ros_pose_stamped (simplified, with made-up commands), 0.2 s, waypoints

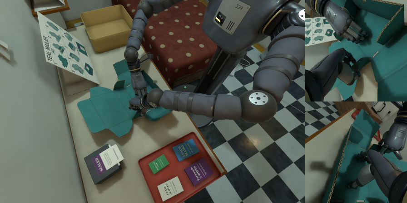R 514 -69 815, 2 1 -100, 16 99 1, 90, tips 11 -7 123, 21 98 125, 6 98 124, -12 99 122, -28 98 106. L 611 61 851, 38 19 -90, -1 98 21, 0, tips 18 -37 106, 19 -51 109, 6 -46 63, -10 -42 56, -22 -42 51. Camera 714 338 1513, -27 -39 -88, -85 52 3
right_pose: {position: {x: 0.5143, y: -0.0690, z: 0.8149}, orientation: {x: 0.081, y: 0.997, z: 0.006, w: 0.008}}
right_gripper: {position: 0.0900}
right_thumb: {thumb_x: 0.0108, thumb_y: -0.0067, thumb_z: 0.1234}
right_index: {index_x: 0.0215, index_y: 0.0984, index_z: 0.1253}
right_middle: {middle_x: 0.0059, middle_y: 0.0981, middle_z: 0.1237}
right_ring: {ring_x: -0.0124, ring_y: 0.0988, ring_z: 0.1217}
right_little: {little_x: -0.0278, little_y: 0.0976, little_z: 0.1058}
left_pose: {position: {x: 0.6114, y: 0.0607, z: 0.8510}, orientation: {x: 0.017, y: 0.975, z: 0.102, w: 0.195}}
left_gripper: {position: 0.0000}
left_thumb: {thumb_x: 0.0182, thumb_y: -0.0373, thumb_z: 0.1065}
left_index: {index_x: 0.0190, index_y: -0.0511, index_z: 0.1087}
left_middle: {middle_x: 0.0065, middle_y: -0.0457, middle_z: 0.0628}
left_ring: {ring_x: -0.0102, ring_y: -0.0422, ring_z: 0.0564}
left_little: {little_x: -0.0218, little_y: -0.0417, little_z: 0.0513}

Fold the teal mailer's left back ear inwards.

right_pose: {position: {x: 0.5112, y: -0.0760, z: 0.7921}, orientation: {x: 0.083, y: 0.997, z: -0.001, w: 0.000}}
right_gripper: {position: 0.0752}
right_thumb: {thumb_x: 0.0150, thumb_y: -0.0030, thumb_z: 0.1242}
right_index: {index_x: 0.0208, index_y: 0.0975, index_z: 0.1255}
right_middle: {middle_x: 0.0044, middle_y: 0.0975, middle_z: 0.1251}
right_ring: {ring_x: -0.0125, ring_y: 0.0986, ring_z: 0.1217}
right_little: {little_x: -0.0281, little_y: 0.0998, little_z: 0.1051}
left_pose: {position: {x: 0.5949, y: 0.0587, z: 0.8489}, orientation: {x: 0.019, y: 0.976, z: 0.104, w: 0.189}}
left_gripper: {position: 0.0004}
left_thumb: {thumb_x: 0.0201, thumb_y: -0.0563, thumb_z: 0.0927}
left_index: {index_x: 0.0240, index_y: -0.0323, index_z: 0.0920}
left_middle: {middle_x: 0.0064, middle_y: -0.0452, middle_z: 0.0634}
left_ring: {ring_x: -0.0105, ring_y: -0.0420, ring_z: 0.0566}
left_little: {little_x: -0.0213, little_y: -0.0413, little_z: 0.0516}
